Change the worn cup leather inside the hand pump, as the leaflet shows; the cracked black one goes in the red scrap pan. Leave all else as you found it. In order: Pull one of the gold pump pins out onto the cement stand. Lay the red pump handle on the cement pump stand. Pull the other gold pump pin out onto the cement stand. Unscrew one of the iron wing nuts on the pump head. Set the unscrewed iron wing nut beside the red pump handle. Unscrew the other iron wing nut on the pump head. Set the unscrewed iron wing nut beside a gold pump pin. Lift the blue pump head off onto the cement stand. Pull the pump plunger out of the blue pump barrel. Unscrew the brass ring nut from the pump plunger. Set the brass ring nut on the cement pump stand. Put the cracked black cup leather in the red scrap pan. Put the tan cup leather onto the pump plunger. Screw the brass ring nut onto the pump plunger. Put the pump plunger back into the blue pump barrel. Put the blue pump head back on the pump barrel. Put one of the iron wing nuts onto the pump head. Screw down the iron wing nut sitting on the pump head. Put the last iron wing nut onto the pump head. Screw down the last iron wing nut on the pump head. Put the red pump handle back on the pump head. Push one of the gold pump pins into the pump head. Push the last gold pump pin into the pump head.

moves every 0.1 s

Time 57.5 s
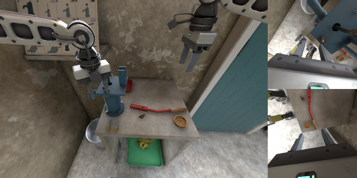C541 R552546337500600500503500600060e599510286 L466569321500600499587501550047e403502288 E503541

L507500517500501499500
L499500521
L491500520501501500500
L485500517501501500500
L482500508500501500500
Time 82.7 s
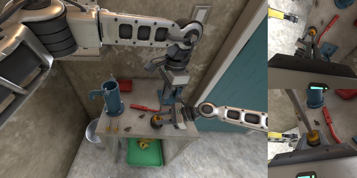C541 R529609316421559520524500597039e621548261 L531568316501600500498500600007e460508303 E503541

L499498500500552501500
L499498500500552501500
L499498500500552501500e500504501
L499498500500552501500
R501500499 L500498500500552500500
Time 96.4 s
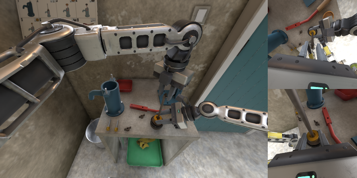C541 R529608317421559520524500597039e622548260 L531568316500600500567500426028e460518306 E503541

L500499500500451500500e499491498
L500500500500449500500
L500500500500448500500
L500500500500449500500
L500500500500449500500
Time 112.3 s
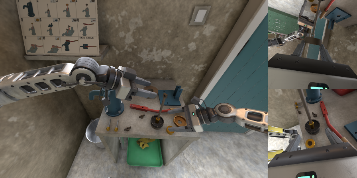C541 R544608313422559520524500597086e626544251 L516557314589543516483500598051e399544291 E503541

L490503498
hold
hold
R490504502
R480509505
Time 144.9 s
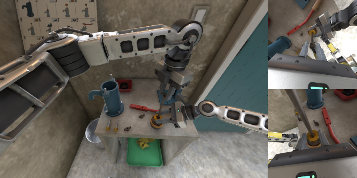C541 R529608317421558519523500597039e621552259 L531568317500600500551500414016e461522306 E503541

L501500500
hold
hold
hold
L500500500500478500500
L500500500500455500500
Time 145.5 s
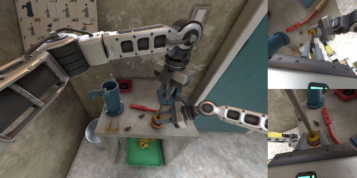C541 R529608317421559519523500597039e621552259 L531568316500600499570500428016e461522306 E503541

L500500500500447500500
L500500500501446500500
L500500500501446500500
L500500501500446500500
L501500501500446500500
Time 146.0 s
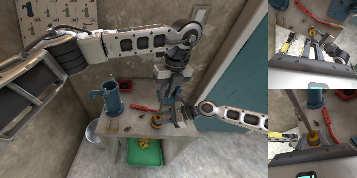C541 R529608317421559519523500597039e621552259 L531568317500600499598500522016e460521306 E503541

L500500500500446500500
L500500500500447500500
R501501501 L500500500500447500500
R501501501 L500500500500446500500
L500500500500446500500
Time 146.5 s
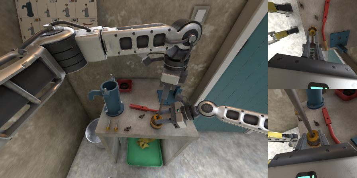C541 R529608317421558519523500597039e621552259 L531568317501600500542500591016e460519306 E503541

L500500500500446500500
L500500500500446501500
L500500500500446501500
L500500500500446500500
R501501502 L500500500500446500500
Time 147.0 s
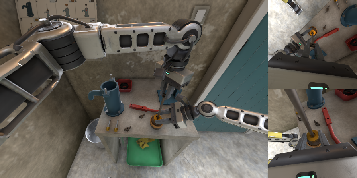C541 R529608317421559519523500597039e621552259 L531568317500600500436500577016e460517306 E503541

L500500500500446500500
L501500499500446500500
L501500500500446500500e501490497
R502501502 L501500499500447500500
L501500500500447500500
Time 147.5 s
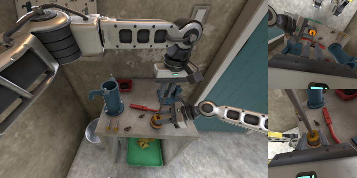C541 R529608317421558519523500597039e621552259 L531567317500600500401500486016e460512305 E503541

L501500500500446500500
L500500500500449500512
L500500500500469500500
L500500500500489500500
R500501502
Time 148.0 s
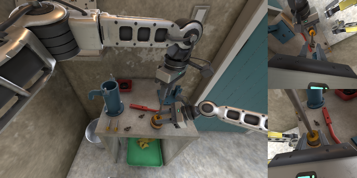C541 R529608317421559519523500597039e621552259 L531567316500600500425500433028e460510304 E503541

L500500501500504501500
L500500501500522501500
L500500500500541500500
L500500500500550500500
L500500501500551500500
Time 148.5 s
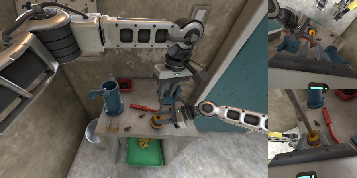C541 R529608317421559519523500597039e621552259 L531567316500600500401500489028e460512304 E503541

L500500501499551500500
L500501501500551500500
L500501500500551500500
L500500500500552500500
L500500500500552500500
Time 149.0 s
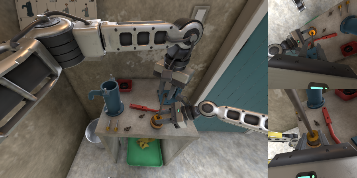C541 R529608317421559519523500597039e621552259 L531567317500600500436500577028e460515305 E503541

L500501500499551500500
L500500501499551500500
L500500501500551500500
L500501500500551500500
L500500500500552500500
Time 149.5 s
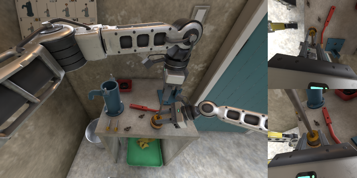C541 R529608317421559519523500597039e621552259 L531567317500600500528500596028e460518306 E503541

L500500500500552500500
L500500500500551500500
L500501501500551500500
L500501501500551500500
L500500500500551500500
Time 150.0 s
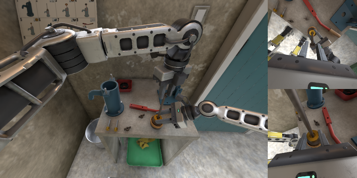C541 R529608317421559519523500597039e621552259 L531567317500600500592500539028e460520306 E503541

L500500500500551500500
L500500501500551501500
L500500501500551501500
L500500500499552500500
L500501500499548500500
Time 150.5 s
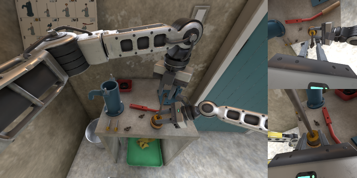C541 R529608317421559519523500597039e621552259 L531567317500600500578500438028e460522306 E503541

L500501501500529500500
L500500500500510500500
hold
L500500500500500500472
L500500501
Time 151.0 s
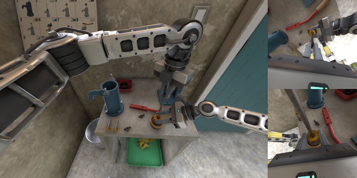C541 R529608317421559519523500597039e621552259 L531567316500600500566500425007e460522306 E503541

hold
hold
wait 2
L500500500500477500500
L500500500500455500500
L501500500500447500500
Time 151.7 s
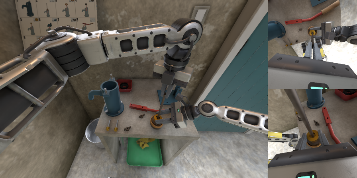C541 R529608317421559519523500597039e621552259 L531567317500600500582500443007e460521306 E503541

L501500500500446500500
L501500500500446500500
L500500500500446500500
L500500500500446500500
L500500500500446500500
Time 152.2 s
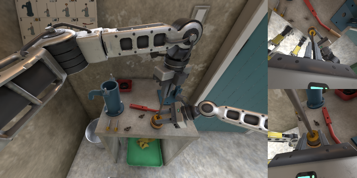C541 R529608317421559519523500597039e621552259 L531567317500600500592500540007e460520306 E503541

R501501502 L500500500500446500500
L500500500500447500500
L500500500500447500500
L500500500500446500500
L501500500500446500500
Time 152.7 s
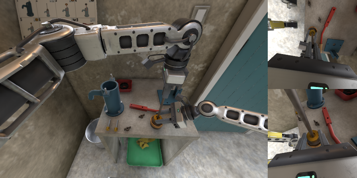C541 R529608317421559519523500597039e621552259 L531567317500600500504500600007e460518306 E503541

L501500500500446500500
R501501502 L500500500500446500500
L500500500500446500500
L500500500500446500500
L501500500500446500500
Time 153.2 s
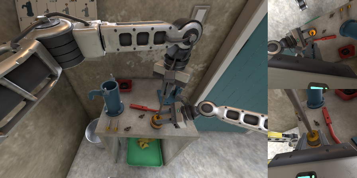C541 R529608317421559519523500597039e621552259 L531567317501600500423500563007e460515305 E503541

L500500500500446500500
R501501502 L500500500500446500500
L500500500500446500500
L501500500500446500500
L501500500500446500500
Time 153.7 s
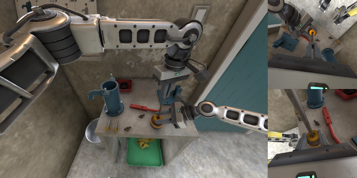C541 R529608317421559519523500597039e621552259 L531567317500600500406500467007e460512304 E503541

L501500500500450500521
L500500500500469500500
hold
hold
L500500501500503500500
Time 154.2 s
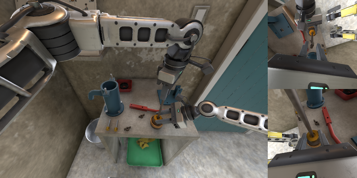C541 R529608317421559519523500597039e621552259 L531567316500600500439500421028e460510304 E503541

L500500501500521500500
L500501500500541500500
L500501500500550500500
L500500500500552500500
L500500501500551501500
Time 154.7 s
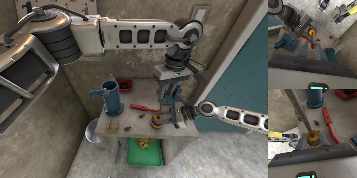C541 R529608317421559519523500597039e621552259 L531567316500600500405500470028e460513305 E503541

L500500501500551500500
L500500500500551500500
L500500500500551500500
L500501500500552500500
L500501501500552500500
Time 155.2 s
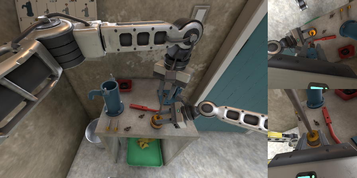C541 R529608317421559519523500597039e621552259 L531567316500600500429500570028e460516306 E503541

L500500501500551500500
L500500500500551500500
L500500500500551500500
L500500500500551501500
L500500500500551501500
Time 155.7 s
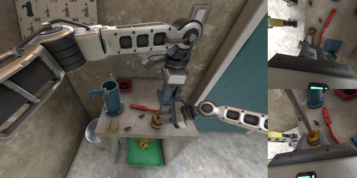C541 R529608317421559519523500597039e621552259 L531567317500600500519500598028e460518306 E503541

L500500500499552500500
L500501501499552500500
L500501501500551500500
L500500500500551500500
L500500500500551500500
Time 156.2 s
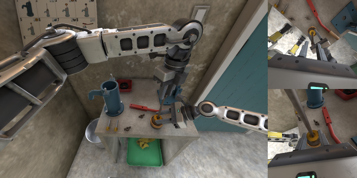C541 R529608317421559519523500597039e621552259 L531567317500600500592500539028e460520306 E503541

L500500500500551500500
L500500500500551500500
L500500500500551500500
L500500501500548500500
L500500501500530501500
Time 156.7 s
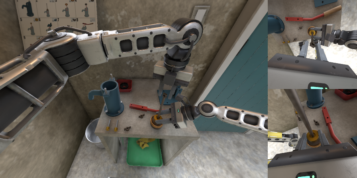C541 R529608317421559519523500597039e621552259 L531567317500600500585500447028e460522306 E503541

L500501500500510501500
hold
L500500500500500500472
hold
hold
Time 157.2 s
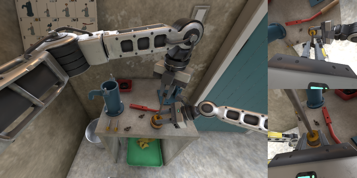C541 R529608317421559519523500597039e621552259 L531567316500600500579500439017e461522306 E503541

hold
hold
hold
L500500500500477500500
L500500500500454500500
L501500501500447499500
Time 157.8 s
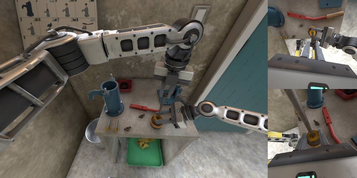C541 R529608317421559519523500597039e621552259 L531567316500600500598500479017e461521306 E503541

L501500501500447499500
R500501501 L500500500500446500500
L500500500500446500500
L500500500500446500500
R501501501 L500500500500446500500
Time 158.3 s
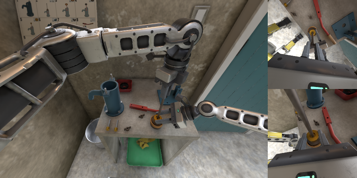C541 R529608317421559519523500597039e621552259 L531567317500600500569500572017e460520306 E503541

L500500500500446500500
L500500500500446500500
L500500500501446500500
L500500500501446500500
L500500500500446500500
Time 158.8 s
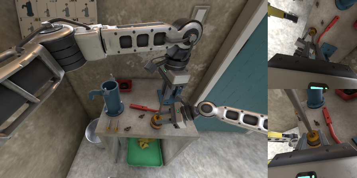C541 R529608317421559519523500597039e621552259 L531567317500600500484500599017e460518306 E503541

R502501502 L501500500500446500500
L500500500500446500500
L500500500500446500500
L500500500500446500500e501490498
L501500499500447500500
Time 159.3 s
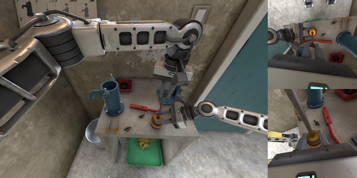C541 R529609317421559519523500597039e621552259 L531567317500600500404500528017e460515305 E503541

L501500499500447500500
R502501502 L501500500500446500500
L501500500500446500500
L500500500500446500500
L500500500500446500500
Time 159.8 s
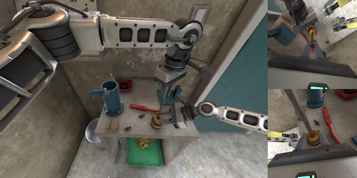C541 R529609317421559519523500597039e621552259 L531567317500600500426500433017e460511304 E503541

R500501502 L500500500500450500511
L501500500500469500500
L500500501500493501500
L500500501500520500500
L500500500500541500500
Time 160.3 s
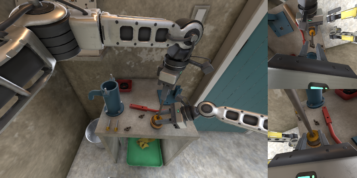C541 R529609317421559519523500597039e621552259 L531567317500600500444500417028e460510304 E503541

L499500500500549500500
L500501500500551500500
L500501501500552500500
L500500501500552500500
L500500501500551500500
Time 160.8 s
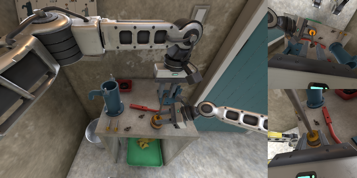C541 R529609317421559519523500597039e621552259 L531567317500600500400500510028e460513305 E503541

L500500500500551500500
L500500500500551500500
L500500500500551500500
L500501500500551500500
L500501501500551500500
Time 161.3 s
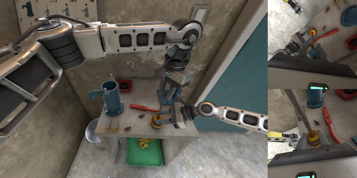C541 R529609317421559519523500597039e621552259 L531568316500600500452500588028e460516306 E503541

L500500501500551500500
L500500500500552500500
L500500500500552501500
L500500501500551501500
L501500500500551500500
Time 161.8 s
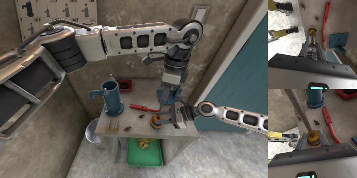C541 R529609317421559519523500597039e621552259 L531567317500600500538500593028e460519306 E503541

L500501500499551500500
L500501500499551500500
L500500501500551500500
L500500500500552500500
L500500500500552500500
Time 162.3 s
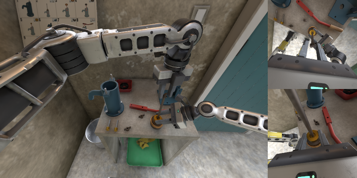C541 R529609317421559519523500597039e621552259 L531567316500600500600500510028e460521306 E503541

L500500500500551500500
L500500501500547500500
L500501501500529500500
L500501500500510500500
L500500500
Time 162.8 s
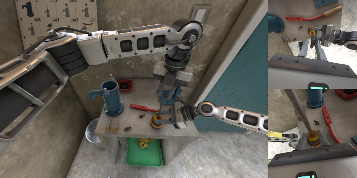C541 R529609317421559519523500597039e621552259 L531568316500600500590500456028e460522306 E503541

L500500500500500500472
hold
hold
hold
L500500500
hold
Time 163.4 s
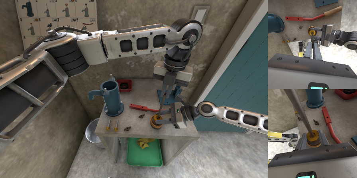C541 R529609317421559519524500597039e621552259 L531567317500600500590500457007e460522306 E503541

R500501501
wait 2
L500500500500478500500
L500500500500455500500
L500500500500447500500
L501500500500447500500
